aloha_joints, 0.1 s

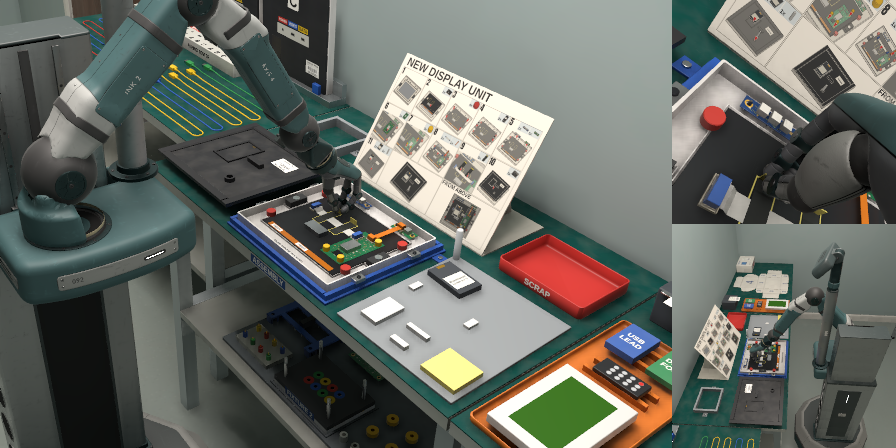R joints -87 37 112 -6 4, 71 561 34, -5 0 -100, 11 99 -1, 0, tips 16 41 124, 21 51 125, 4 53 125. Torso joints 575. Base. Camera 1198 -354 900, -66 53 -53, 61 79 4
[-1.520, 0.643, 1.961, -0.103, 0.078, 0.00, 0.016, 0.041, 0.124, 0.021, 0.051, 0.125, 0.004, 0.053, 0.125, 0.575, 0.000, 0.000, 0.000]

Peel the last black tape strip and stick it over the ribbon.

[-1.519, 0.641, 1.966, -0.105, 0.077, 0.00, 0.018, 0.055, 0.119, 0.020, 0.041, 0.121, 0.005, 0.050, 0.123, 0.575, 0.000, 0.000, 0.000]
